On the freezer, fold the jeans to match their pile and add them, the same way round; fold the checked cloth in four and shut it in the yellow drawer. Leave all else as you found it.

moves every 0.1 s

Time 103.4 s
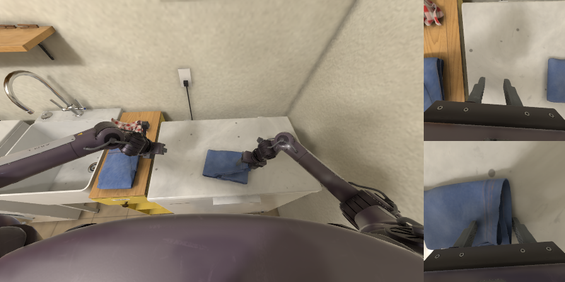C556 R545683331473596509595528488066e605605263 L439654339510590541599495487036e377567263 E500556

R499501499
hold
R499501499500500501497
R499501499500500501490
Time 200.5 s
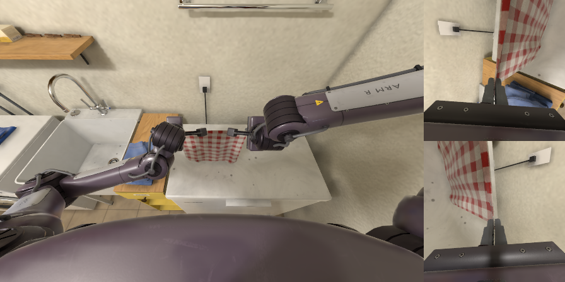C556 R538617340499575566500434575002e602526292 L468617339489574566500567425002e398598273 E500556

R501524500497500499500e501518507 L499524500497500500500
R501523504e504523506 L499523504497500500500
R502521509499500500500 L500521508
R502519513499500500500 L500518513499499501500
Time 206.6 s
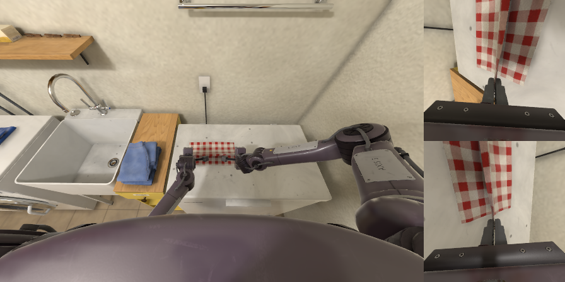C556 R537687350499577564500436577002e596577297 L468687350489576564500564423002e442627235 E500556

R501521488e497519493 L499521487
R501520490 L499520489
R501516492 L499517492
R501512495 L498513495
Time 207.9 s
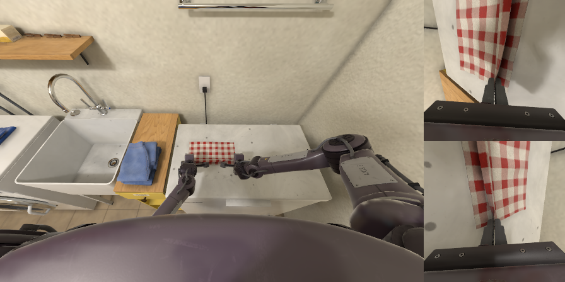C556 R537698348500577563500437577002e592585295 L469697348489577563500563422002e443627234 E500556

hold
hold
L499500499
hold
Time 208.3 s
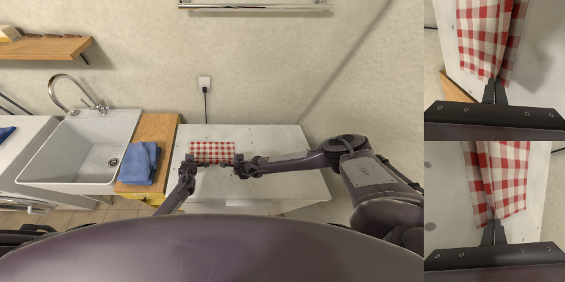C556 R537698348500578563500437578002e592585295 L469698348489577563500563422002e443627235 E500556

hold
R499499500497500500531 L499498499497500500531
R499497499494500500500 L500496499494500500500
R500496499492500500500 L500495499493500500500
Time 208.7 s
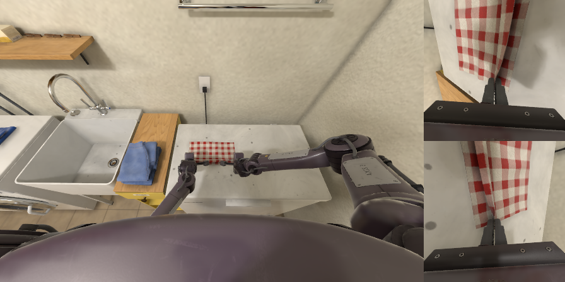C556 R537697348500581558500442581002e593585295 L469697348489581558500558419006e444627236 E500556

R500495498491499500500 L499495498492500500500
R500493497492500500500 L499494497492500500500
R500491495493500500500 L499492495492500500500
R501488491494500500500 L499489491494500499500
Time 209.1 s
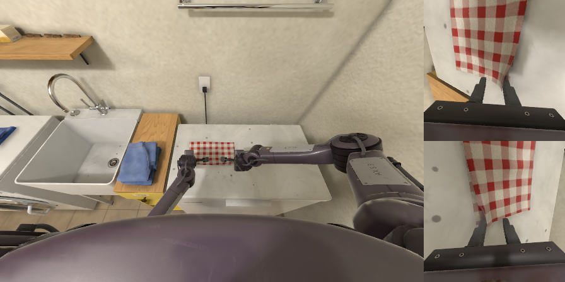C556 R537694346499588548500452588033e595583294 L469694346490587548500548412033e444627238 E500556

R502485489495500500500 L498484489495501498500
R503481488496500500500 L496481487496502497500
R504477488496500500500e510487499 L495478488496502496500
R506476490495500500500 L494476490495502495500
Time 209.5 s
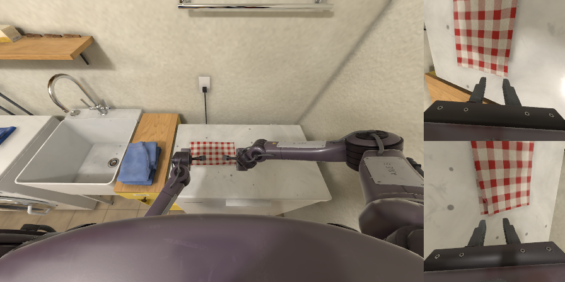C556 R539685342499591542500458591033e600579293 L467685341495590542500542409033e442627234 E500556

R506477493495500500500 L493477494495502495500
R504486496 L495486496
hold
L499499499500500499500
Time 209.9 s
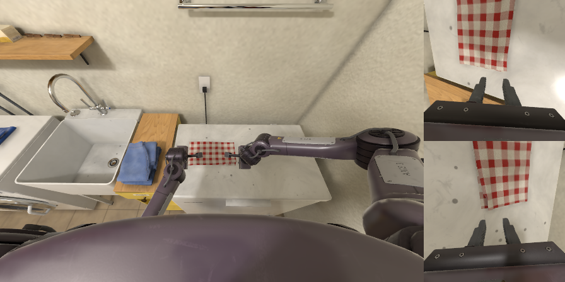C556 R541681341499592539500461592033e603575292 L466680340499592539500539408033e443627231 E500556

hold
hold
hold
R500499499
R499498499e499503502 Le502505503
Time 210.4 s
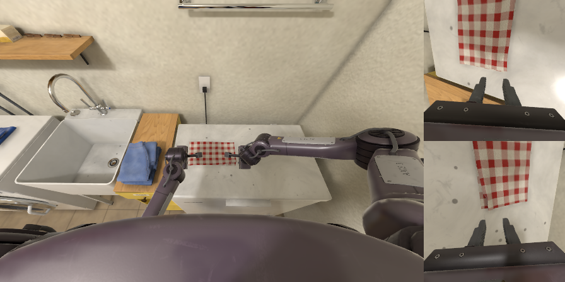C556 R541680341499592539500461592033e603575292 L465680340500592539500539408033e444627231 E500556

Re501505501 L499499500e500510503
Re502507501 Le497513504
Re502508501 L499498499e495515505
R500499499e503510500 Le494517505
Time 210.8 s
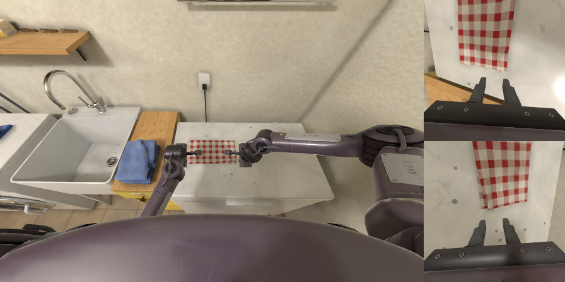C556 R540674340499592539500461592033e604571292 L465674340500592539500539408033e443626232 E500556

Re503512500 Le492519506
Re503512500 Le492520508
Re502513501 Le493521508
Re502512501 Le492520509
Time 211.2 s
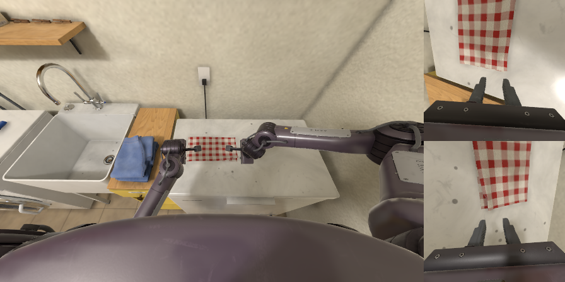C556 R540665341499592539500461592033e606568292 L465665340500592539501539408033e439626234 E500556

Re502511500 Le492518509
Re501511501 Le493516509
Re500510501 L500500499e495515508
R499500499e500509501 Le496513507
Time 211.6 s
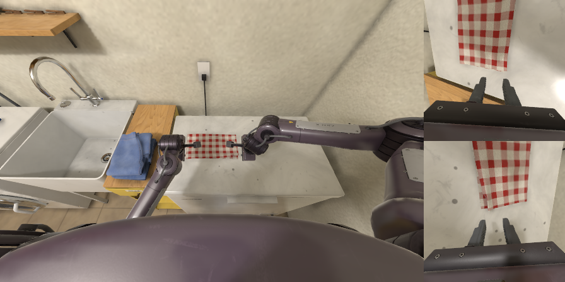C556 R541658341499592539500461592033e608565292 L466658340500592539500539408033e435626237 E500556

Re499507501 Le498510506
L499500499
hold
hold
hold
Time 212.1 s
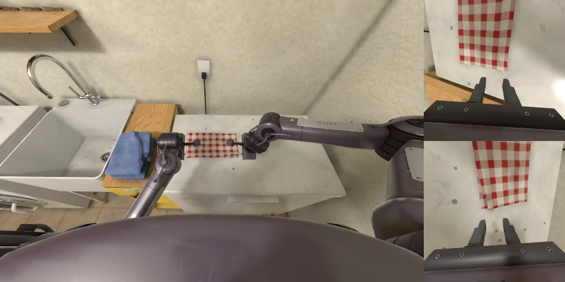C556 R540656341499592539500461592033e608564292 L465656340500592539500539408033e434626238 E500556

R500500499
hold
hold
Le499502497
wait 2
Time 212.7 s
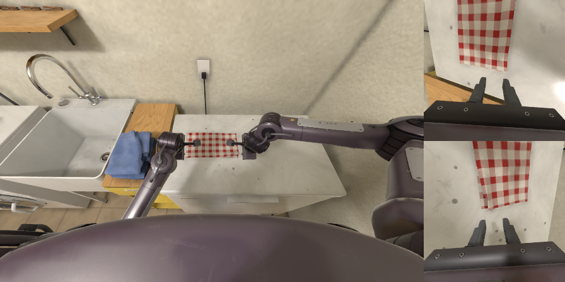C556 R541656341499592539500461592033e608564292 L465655340500592539500539408033e433626237 E500556

hold
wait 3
Le505501505
Le506501508
Le507501511
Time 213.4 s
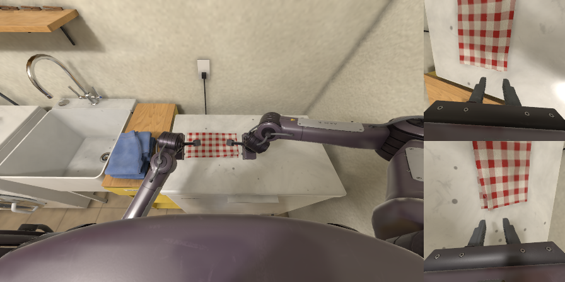C556 R541656341499592539500461592033e608564292 L465655340500592539500539408033e434626237 E500556

Le508501515
Le509501519
Le510501524
R500500499500501500507 L500501496500499500533e509500521
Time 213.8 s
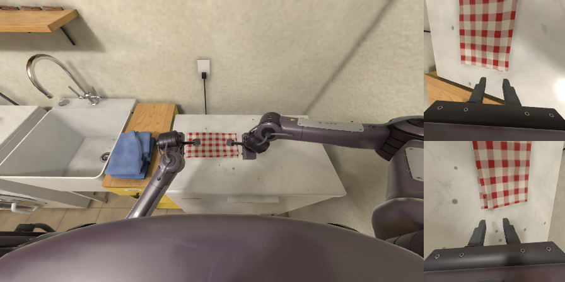C556 R541656341499592539500461592033e608564292 L465655341500592539501539408033e435626240 E500556

R500499501499504501500 L500501489499496499500e509502508
R500497502498507502500 L498500483498492498500e482498494
R500497503497510503500 L494500476496488497500e472498477
R500497504497512504500 L489501470495486496500e485498464
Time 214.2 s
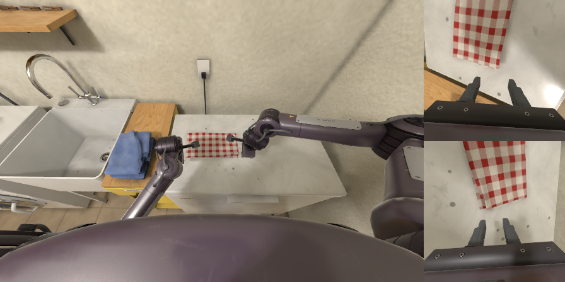C556 R541655342500593536513464593033e607564292 L464655333499594535515535408063e430625237 E500556

R500496506497514505500 L487501467495484494500e553504463
R501498506496514505500 L486502465495483494500e578504474
R501500508496514505500 L479506454494480493500e579501468
R500500507496514505500 L469511439493475493500e571495457
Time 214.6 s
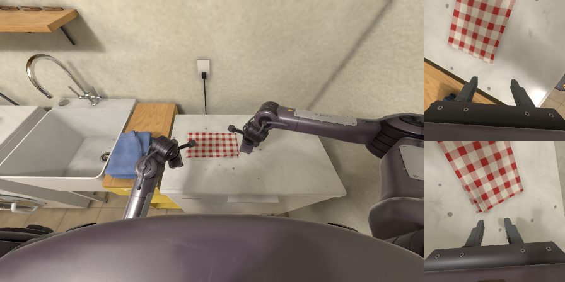C556 R541655346500595530535472589040e605565294 L462654326501595532532530410066e440626227 E500556

R498499505497514504500 L462512431494473493500e554488449
R498498503497514503500 L462510437497475493500e531483449
R498500503497513503500 L470507456500483494500e510484459
R497501506497512503500 L473507467501486495500
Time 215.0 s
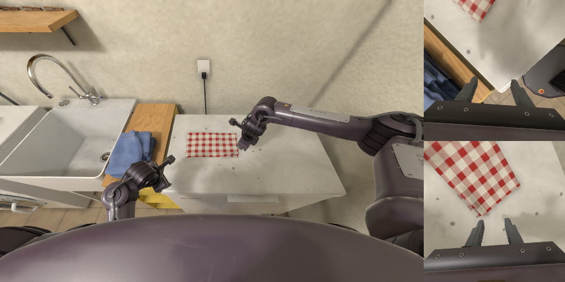C556 R541655349501597525554478581040e603566297 L447659304500596529562522425066e454620207 E500556

R498502507498512503500 L472509470502486496500
R498502506498512503500 L471509470502487497500e500483472
R498502504497512503500 L470510470502487496500e499485478
R498502504497512503500 L470511471503486495500e500485480
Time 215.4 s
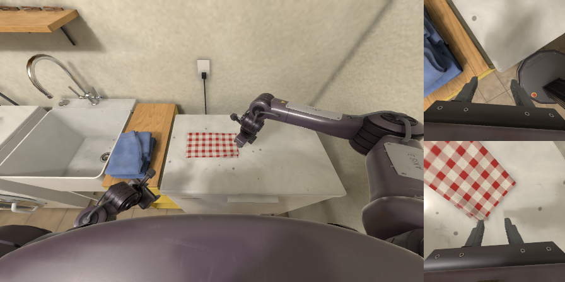C556 R540656351501598521569484570040e599568298 L434663290500595532578520440066e455612193 E500556

R497503505497513503500 L468513473503485495500e499485481
R497503506497514503500 L468514477504484495500e493485483
R497504507496514504500 L467516483506486494500e493488485
R496506507495514505500 L466518486509488494500
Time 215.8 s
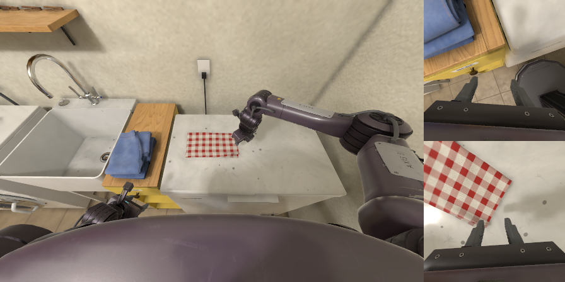C556 R539658354499599515583492555040e596570300 L420670282501592539590516460066e454605185 E500556

R494507508495514505500 L466520487510488494500
R494508508495515505500 L468522487511487493500
R494508508495515505500 L471522490511487493500
R495508506495515505500 L476522492511488494500
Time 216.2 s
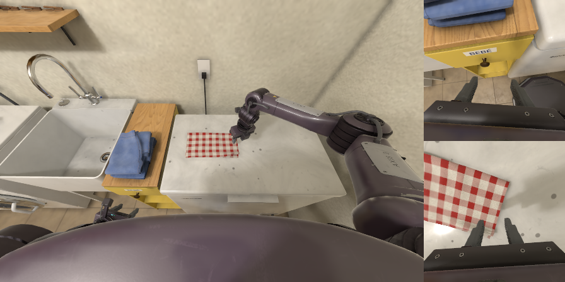C556 R536662358494600508594503534040e591573302 L407680277501584554598511481066e455604184 E500556

R496509503496515505500 L483521495511489494500
R498509502497515504500 L489520499512489494500
R500510500498515502500 L493522506514491494500
R501512499499515501500 L494523511515493495500
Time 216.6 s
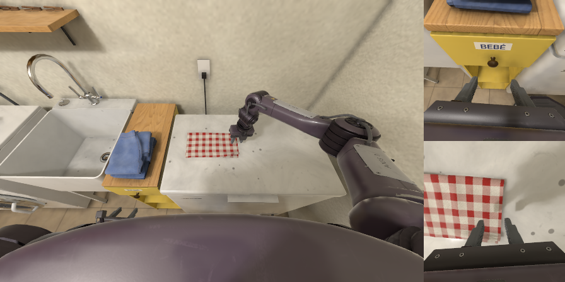C556 R535666359491599505599508511040e588576302 L402690278500572569600503497066e456608188 E500556

R500509500500512501500 L495517513512496496500
R500505499500508500500 L496510511508497497500
R500502499 L498504506
R500500499501501500500
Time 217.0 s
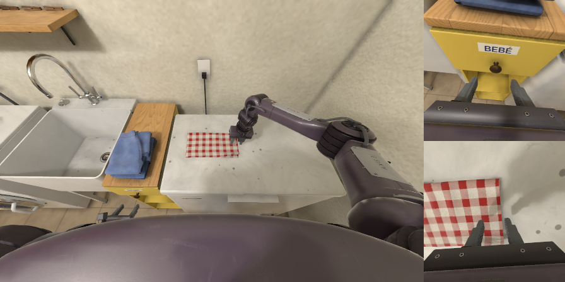C556 R535669359491599506600509501040e587579301 L400694282499565576600500501066e454612192 E500556

hold
R501499498500500500500
hold
hold
L500500500
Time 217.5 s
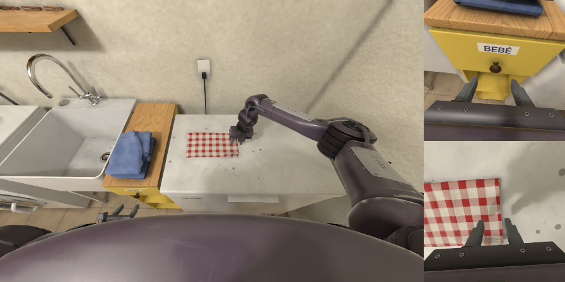C556 R535669359491599506600509501040e588579301 L400694282499565576600500501066e454611192 E500556

L501500500
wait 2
L500500499
hold
R500503499
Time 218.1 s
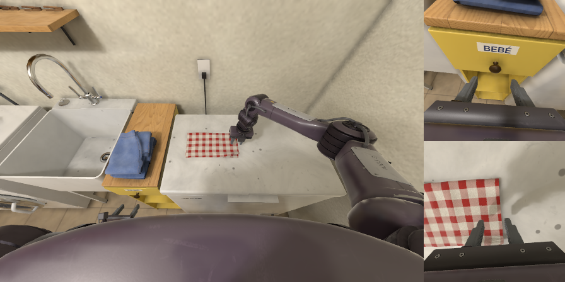C556 R535669359491599506600509501040e587579301 L400694282499565576600500501066e454612192 E500556

R499510499
R499513499
R500511499
R501507500
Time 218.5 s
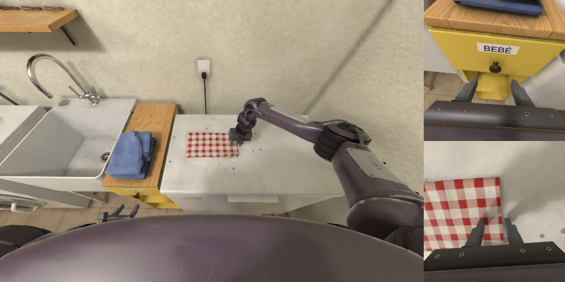C556 R535674359491599506600509501040e586581301 L400694282499565576600500501066e454612192 E500556

R501505499
R500503499
hold
hold
